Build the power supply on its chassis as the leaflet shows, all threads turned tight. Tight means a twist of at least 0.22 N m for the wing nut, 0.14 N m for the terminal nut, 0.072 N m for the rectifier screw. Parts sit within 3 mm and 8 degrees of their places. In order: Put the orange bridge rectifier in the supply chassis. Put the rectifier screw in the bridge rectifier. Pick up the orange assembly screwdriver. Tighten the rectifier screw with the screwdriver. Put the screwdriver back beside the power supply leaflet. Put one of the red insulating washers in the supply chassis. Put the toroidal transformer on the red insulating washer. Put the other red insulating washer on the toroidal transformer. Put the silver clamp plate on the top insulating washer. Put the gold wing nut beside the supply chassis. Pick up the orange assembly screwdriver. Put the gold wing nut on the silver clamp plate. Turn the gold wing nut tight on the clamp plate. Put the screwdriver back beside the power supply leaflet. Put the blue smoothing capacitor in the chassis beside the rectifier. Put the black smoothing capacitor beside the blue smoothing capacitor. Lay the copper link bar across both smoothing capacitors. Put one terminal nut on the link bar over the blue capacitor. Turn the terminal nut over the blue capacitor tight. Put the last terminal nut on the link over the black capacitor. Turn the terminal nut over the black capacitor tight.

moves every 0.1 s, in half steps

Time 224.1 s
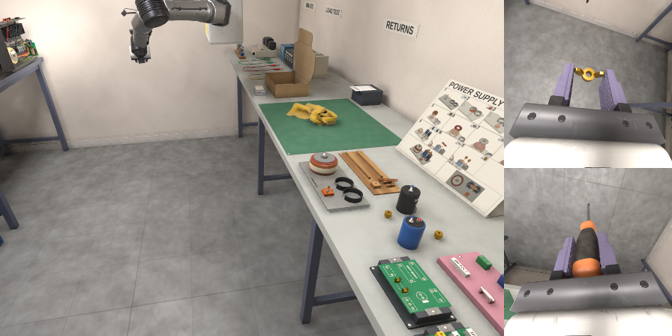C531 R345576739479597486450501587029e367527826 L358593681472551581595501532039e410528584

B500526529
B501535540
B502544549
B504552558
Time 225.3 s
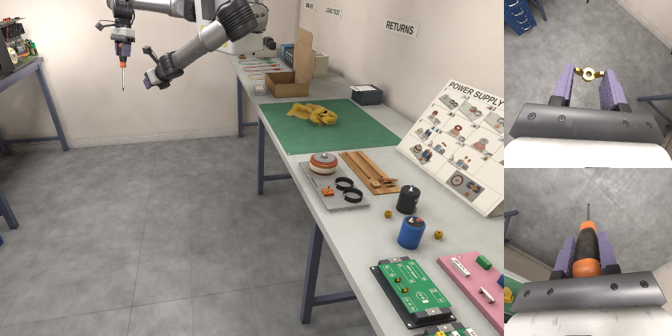C531 R363576607489597478413502550029e338527694 L404593564435551556566501576039e497528506

B530551566
B529544559
B527536552
B523529542
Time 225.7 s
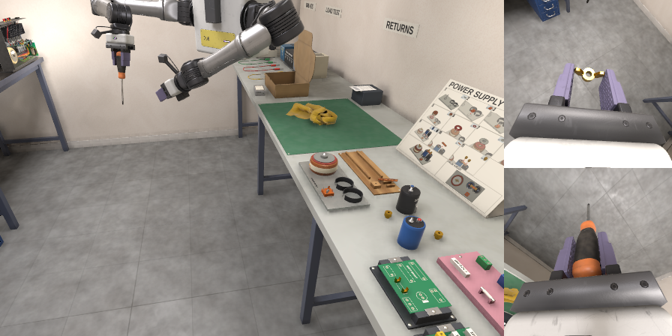C531 R376576566493597476406501534029e336527647 L424593530426551544551501586039e526528490

B518521532
B512513521
B506506510
B502502506
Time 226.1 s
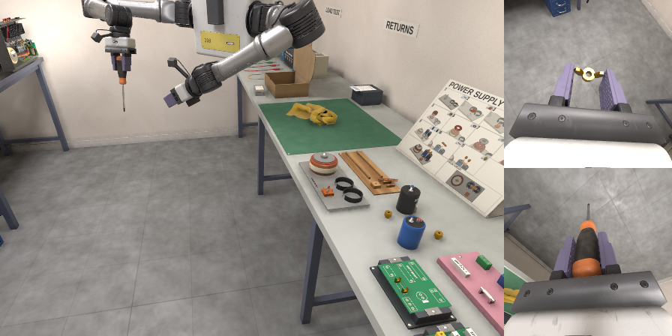C531 R382576551495597476404501527029e337527628 L432593518423551539545501589039e537528485

B501502510
B503503519
B506505528
B508508537
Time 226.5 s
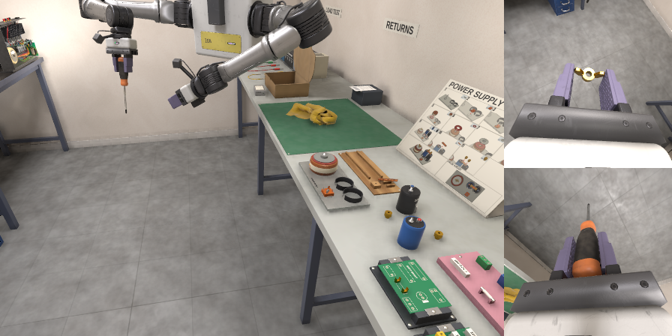C531 R386576545496597475403501523029e337527620 L437593515422551535541501591039e543528486

B510510546
B513510554
B515511560
B516513567
